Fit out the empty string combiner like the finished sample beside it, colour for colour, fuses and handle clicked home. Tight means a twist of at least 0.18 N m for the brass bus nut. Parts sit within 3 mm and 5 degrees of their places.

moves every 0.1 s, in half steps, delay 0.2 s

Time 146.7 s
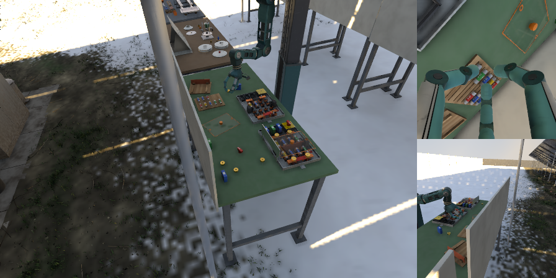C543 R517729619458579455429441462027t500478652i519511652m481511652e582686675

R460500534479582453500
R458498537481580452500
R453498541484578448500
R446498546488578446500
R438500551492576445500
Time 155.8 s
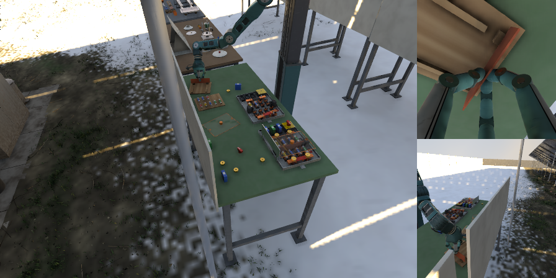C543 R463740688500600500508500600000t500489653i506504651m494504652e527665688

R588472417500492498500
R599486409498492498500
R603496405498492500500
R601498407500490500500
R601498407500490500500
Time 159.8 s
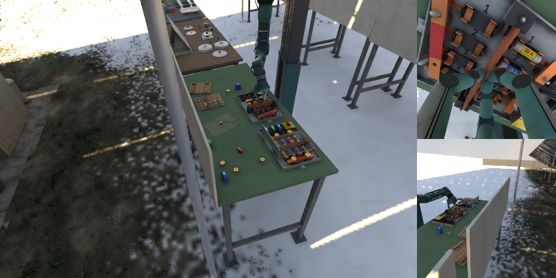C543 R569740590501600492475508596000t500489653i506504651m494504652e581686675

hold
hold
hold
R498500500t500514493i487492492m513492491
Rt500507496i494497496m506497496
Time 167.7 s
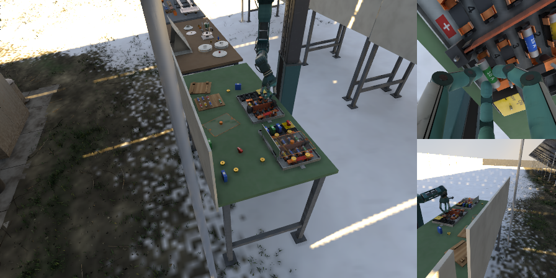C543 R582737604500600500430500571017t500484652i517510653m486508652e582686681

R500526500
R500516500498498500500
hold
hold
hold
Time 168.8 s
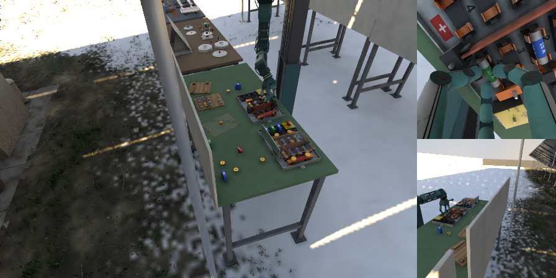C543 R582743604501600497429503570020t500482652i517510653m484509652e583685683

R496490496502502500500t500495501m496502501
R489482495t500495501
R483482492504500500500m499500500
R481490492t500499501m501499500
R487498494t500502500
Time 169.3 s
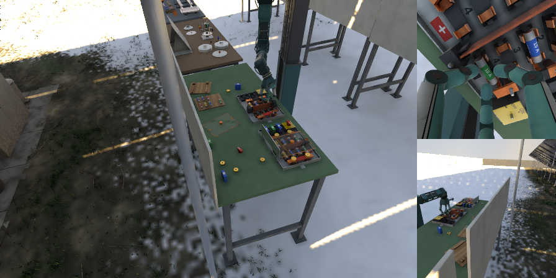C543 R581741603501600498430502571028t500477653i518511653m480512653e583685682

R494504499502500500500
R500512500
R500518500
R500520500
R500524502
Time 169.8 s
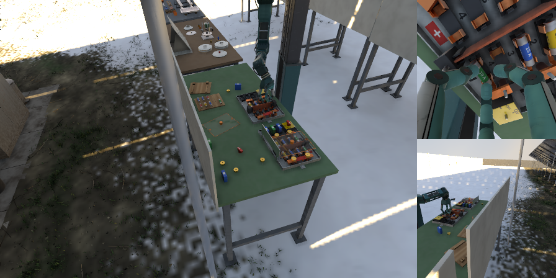C543 R579741602501600500429501571026t500479652i518511653m482511652e582686679

R500524502
R500516502
R498500504m496503503
R498484504m495503503
R500470502t500499501
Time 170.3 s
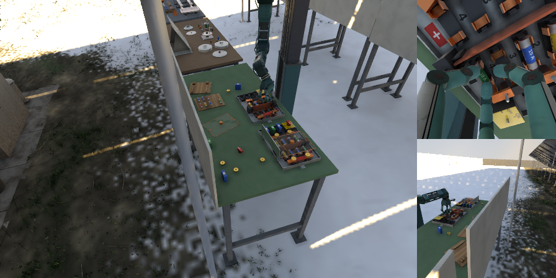C543 R579743602501600499429501571023t500480652i518511653m484509651e582686679

R500464500m499501500
R500476502m501499499
R500490502
hold
hold
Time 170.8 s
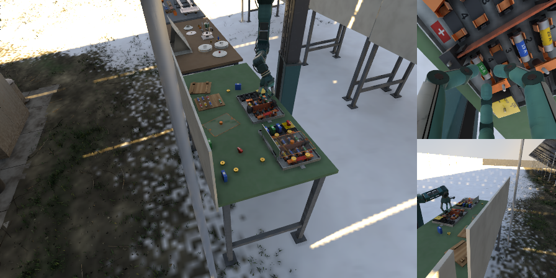C543 R578737603501600500429501571027t500478653i518511653m481511653e582686679

R493488471500488500500t500498500i502501500m498501500
R485478440500474500500t500496500i504503500m496502500
R475478401500454500500
R468490378500438498500t500497499
R464498371500434498500
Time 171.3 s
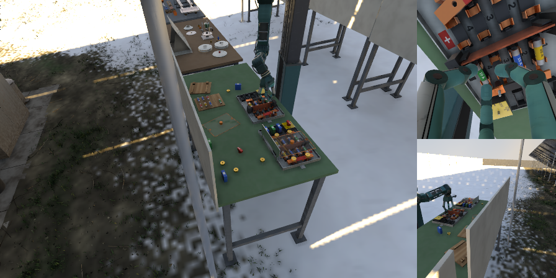C543 R576734595500600500421500561032t500475653i521512653m479512653e580686671

R467504382500438498500
R475514403500450498500
R482524428500464498500
R491524459500480500500
R496512483
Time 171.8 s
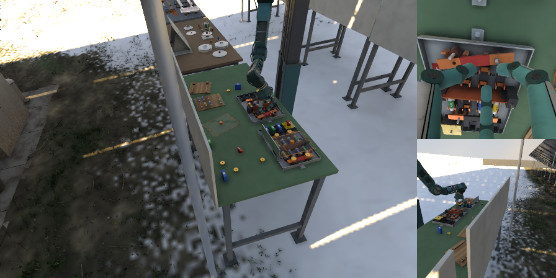C543 R568735565502600501401502514036t500473652i523513653m477513653e569675633

R498504498498498500500
hold
R500500502500500500500
hold
hold
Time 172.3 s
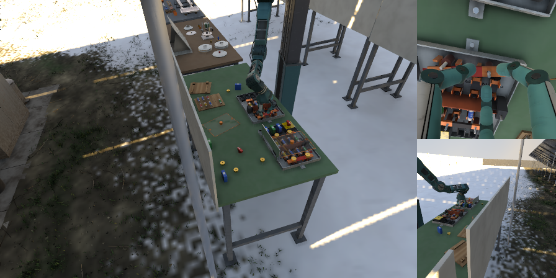C543 R567737561502600501400502508036t500473652i523513653m477513653e567669625

R502512502500500502500
R502528504500500504500
R501538506
R500536504
R500526500
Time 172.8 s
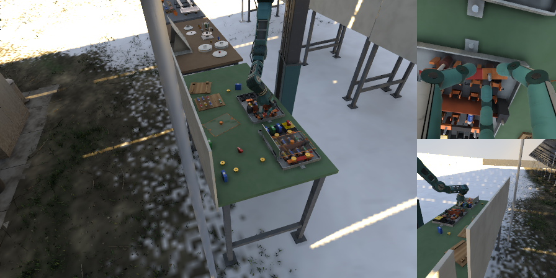C543 R567741562500600501400500508036t500473652i523513653m477513653e567669625

hold
hold
hold
Rt500503500i498499500m503498500
Rt500504500i497498500m504498500
Rt500504500
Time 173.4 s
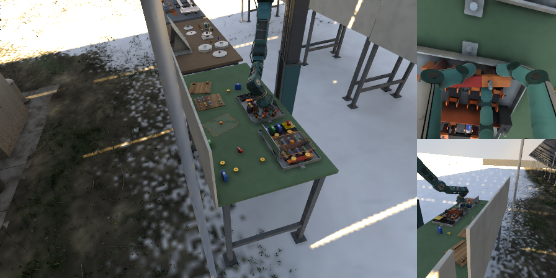C543 R568745562500600501400500508035t500473652i522513652m477513653e567668624

Rt500503499i495497498m505497498
Rt500510496i486492493m515492493
Rt500517492i478487487m523487486
R500496500t500516492i479488487m524486485
R500482502t500512494i483490490m523487487
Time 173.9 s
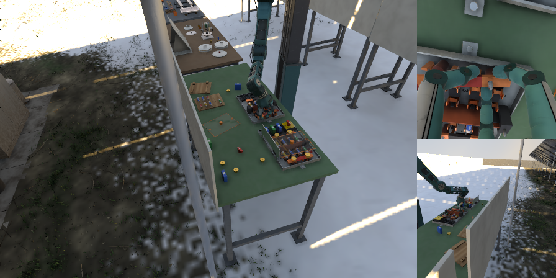C543 R568746562500600501400500508023t500480651i516509650m481511652e567668624

R498468504500502500500t500506497i489494494m520488489
R498466504500508500500t500503499i492496496m518489490
R498474504500516500500t500500499i495497498m516491492
R498486502500526500500t500498500i498499499m513492493
R498494498500528500500t500497501i499500500m512493495
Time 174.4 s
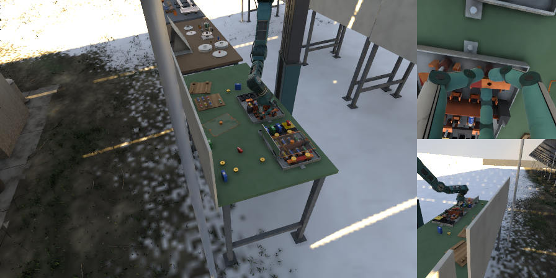C543 R568740562500600500401500511017t500486649i511506648m479512653e567670626

R500500496500520500500t500498501i498499499m513493494
Rt500504499i492496496m519489491
Rt500506497i491495494m521488488
Ri491495495m521488489
Rt500491505i510506505m504498499
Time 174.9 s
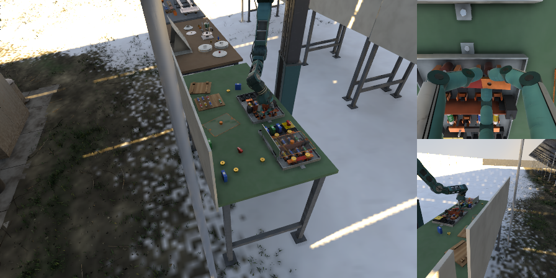C543 R567739562500600500404500527020t500484649i511507649m478513653e568672629

Ri512507506m505497499
Ri513507506
Ri508505503m506496498
Rm506496498
Ri501501500
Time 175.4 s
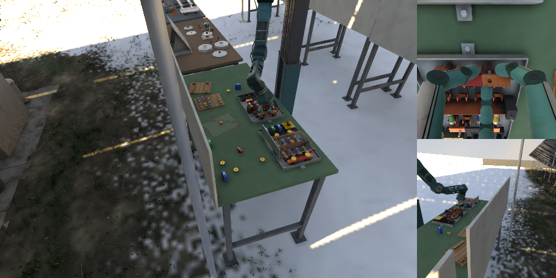C543 R567739561500600500404500527031t500479652i522513654m479512653e568672629

Ri499499500m506497498
Ri498499499
Ri496498499
R500502500i495497498
R500504500i495497498m506497497
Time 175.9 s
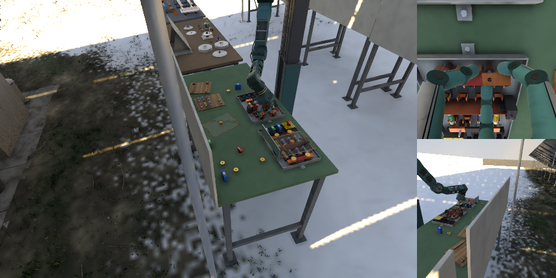C543 R567739562500600500404500527032t500478653i525514655m480511653e568672629

R500504500i494497498
R502502500i494497498
Ri493496497
Ri493496497m507496497
R500500500i493496497
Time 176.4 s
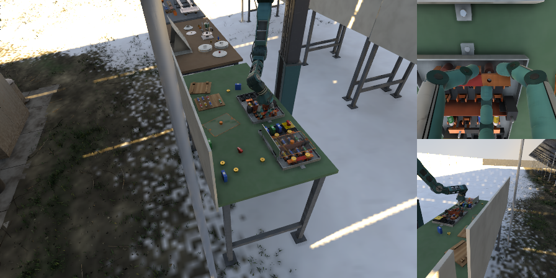C543 R567740562500600500404500527031t500478653i523513654m480512653e568672629

Rt500495500i498499498m503499498
R500502500m502499498
R500504500t500496500i499500498m501499498
Rt500498500m501499498
R500492502500504500500i500500499
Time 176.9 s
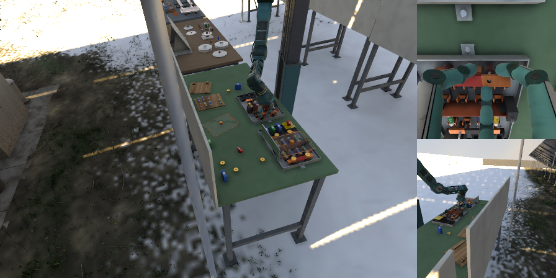C543 R567740561500600500404500527034t500474653i522512652m479512652e568672629

R502476504500512500500m501499499
R505470509500532500500m501500499
R510482515500562500500i501500500m498501501
R512494519500584500500i502501501
R514500522500592500500m497501502
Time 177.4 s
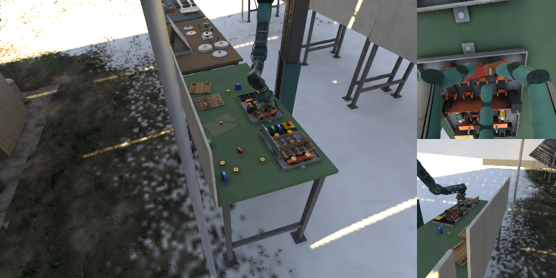C543 R568737562500600500407500537034t500473653i522513651m479512651e569674632

R514498520500586500500
R512500515500568500500
R507500509500546500500
R504500502500522500500
hold
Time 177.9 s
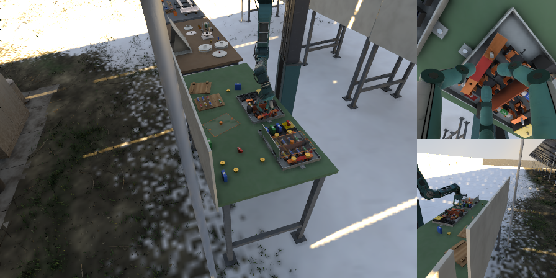C543 R571736567500600500458500591038t500473653i523514652m476514653e576681647

R500500500
hold
R496510500500496500500
R492532497500490500500
R489546495500488500500
R493544495500490500500
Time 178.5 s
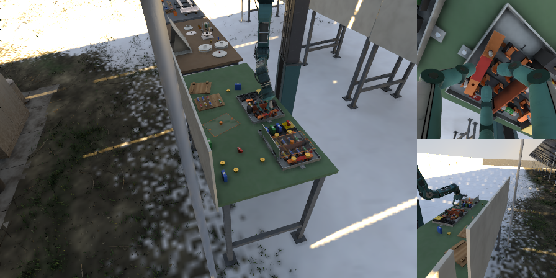C543 R571736567500600500463500593038t500473653i523514652m476514653e576682648

R496532498
R500516500
hold
hold
Rt500505500i497498501m504498500
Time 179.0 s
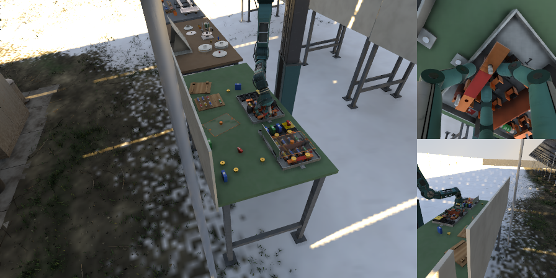C543 R569746566500600501456500590037t500473652i523514652m477513653e575681646

hold
Ri496498500
Rt500506497i492495496m509495496
Rt500510495i487492493m514492493
Rt500509496i490494495m511493494
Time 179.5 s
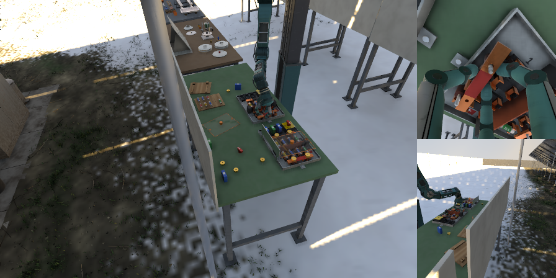C543 R570746566500600500456500590031t500477653i521512653m479512653e575681646

Rt500512495i491495496m511493494
Rt500516492i485491491m516491491
Rt500519491i482490489m518490489
Rm515491491
Rt500519491i488492492m511493493
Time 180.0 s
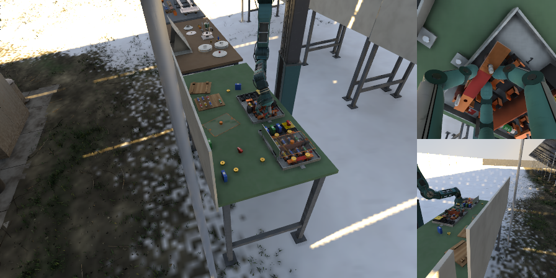C543 R570746566500600500457500590021t500477652i515509650m486508650e575681646

R500494496t500518491i492494495m508495495
R500480496t500518492i493495496m507495496
R500470496t500517492i494494497m506495497
R500464496i494494496m506495497
R500470498i494494496m505494497
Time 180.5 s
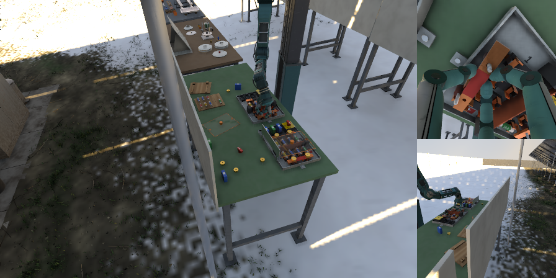C543 R570745567500600501457499590017t500476652i512507648m489506648e575681647

Ri495494497m505494497
Rt500513495i502497501m499497500
R500500500i502496500m499497499
R500498500t500514494i500495499m501495499
R502498500498506498500t500515493i498493497m502494497
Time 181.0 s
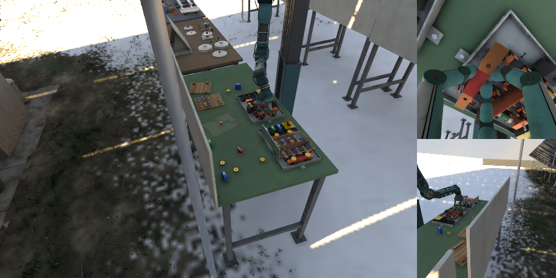C543 R570739566500600500457500590018t500476652i512507649m488507649e575681647

R502500500495518493500t500517492i498493497m503493497
R502502500493524489500t500516493i498493498m502493498
R502502502493524489500t500519491i497492497m503492497
R502502500495518491500t500520490i496491496m505491496
R502502500496510496500t500518491i497491497m504491496
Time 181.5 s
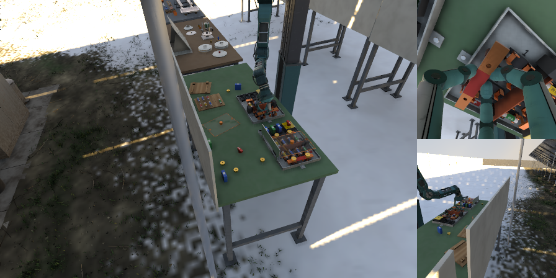C543 R570740566504600497466504594018t500476652i512507648m488507649e576682649

Ri498491498m503492497
Ri497491497m503491496
R500498500t500520490i496490496m504490496
Ri496490496m504490496
Ri496489496m504490496
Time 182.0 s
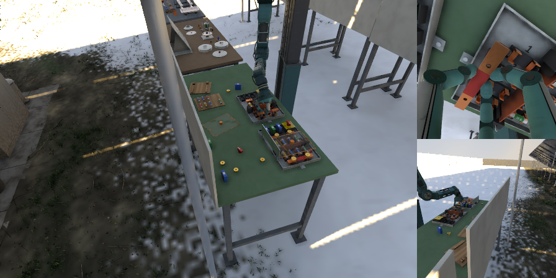C543 R570740566508600494474508596017t500476652i512507648m488507649e576683651

R500500502t500521490i496489496m504490496
R498502502498500500500i496489496m504490496
R498506502i497489496m504490496
R500506500498500500500i497489497m503490497
R500506500i498489497m502490497
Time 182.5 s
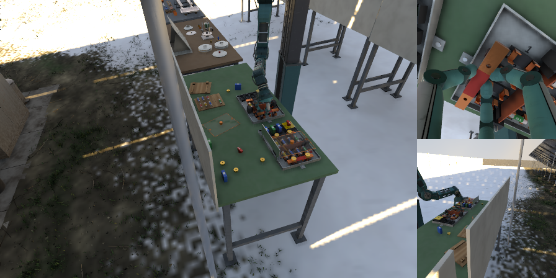C543 R570740566508599493474508596017t500476652i512507648m489507649e576683651

R500506500i498489497m502490497
R500508502t500520490i499489497m502490497
R500508500i499489497m501490497
R500506500i500489498m501490498
Ri499489498m501490498
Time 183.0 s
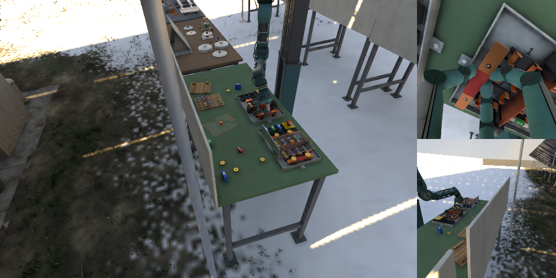C543 R570742566508599493474509596017t500476652i512507648m488507649e576683652

Ri499489497m501489497
Ri499489497m501489497
Ri500490497m500490497
R500502500t500519490i500490498m500490497
R500508500i500490498m500490497
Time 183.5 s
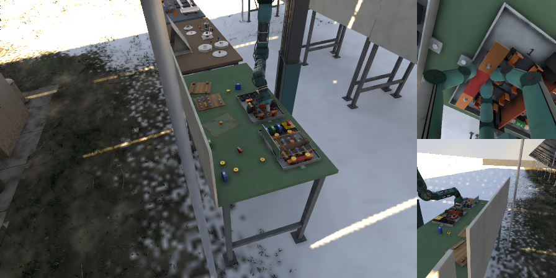C543 R570743566508599493474509596017t500476652i512507648m488507649e576683652

R500512500t500523488i497489497m503489496
R500514502t500527485i494487495m505487495
R500510500t500526486i494487494m506487494
Rt500524487i495487495m505487495
R500500500i495487495m505487495
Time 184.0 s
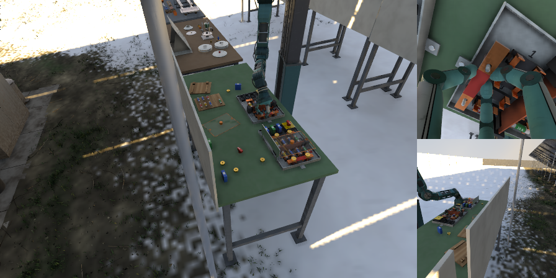C543 R570746566508599493474509596017t500476652i512507648m489507648e576683652

Rt500525487i496487495m504487495
Ri496487495m504487495
Rt500514494i497494498m503494498
Rt500501500i500499500m500499500
R500496500t500499500i501500500m499500500
R500494500
R500494500t500501499
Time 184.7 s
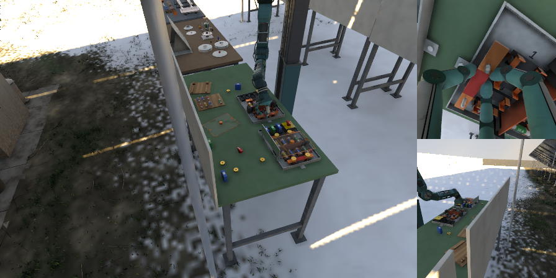C543 R570746566508599493474509596019t500474653i512507648m488507649e576683651

hold
Rt500502499
hold
Rt500503499
R500486502500496500500
R498460502500490500500
R479442510500472500500
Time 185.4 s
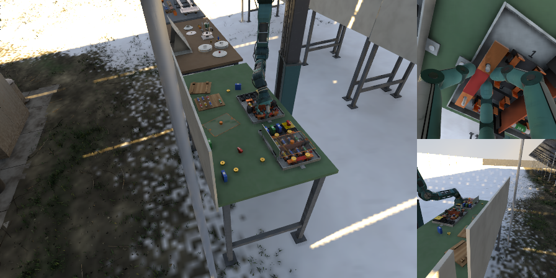C543 R570745566508599493474509596021t500473652i513507648m487507649e576683651

R445442524502442502500t500504499
R422458535502416502500t500501500i504503502m495503502
R413476538502402502500t500500501i507504503m493504503
R417490537502398500500t500499501i507504503m493504503
R422498533502398500500t500499501i505503503m495503502
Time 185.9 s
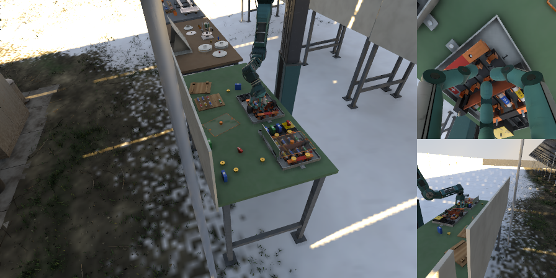C543 R559733572508600497434508574021t500476651i514508649m485508650e570681648

R430500532495406509500t500499500m497502501
R436500535477422526500i502501501
R441500538465434540500
R448502536462436552500m499501500
R452500531469430557500
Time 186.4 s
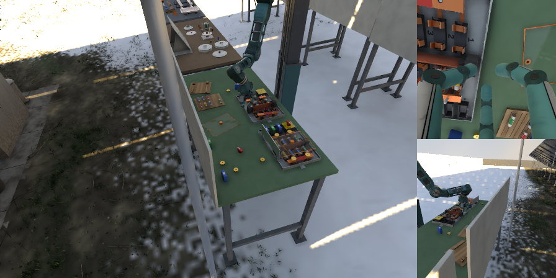C543 R539732580498600491400498504032t500475652i521512653m479512652e559676640

R457502525481422558500
R460502520496418554500
R460502518508414549500
R460500518519414544500
R460500518528414537500
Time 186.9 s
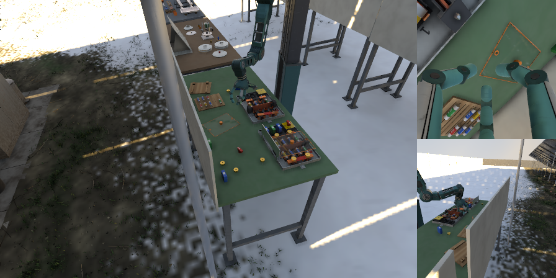C543 R527732587470587460430452447033t500475652i521512653m478513652e568682654

R460500518537414528500
R458498515548416522500
R452498517555420510500
R446498516563428495500
R439498519564432485500
